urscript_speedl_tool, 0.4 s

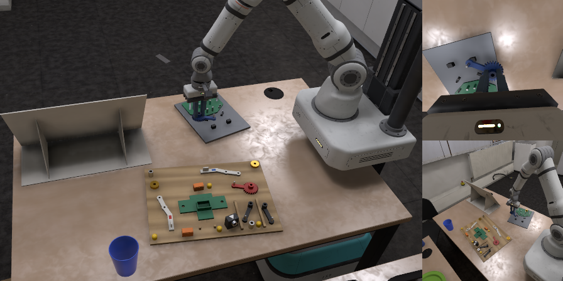R 20 995 1234, 0 100 -1, -93 -1 -38, 16. Base. Camera 1076, 4 67 74, 100 -6 0

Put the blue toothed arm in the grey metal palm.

speedl(in_tool([-0.200, -0.161, 0.005, 0.00, 0.00, 0.43]), a=5)
rq_move(255)
set_base([0.000, 0.000, 0.000])
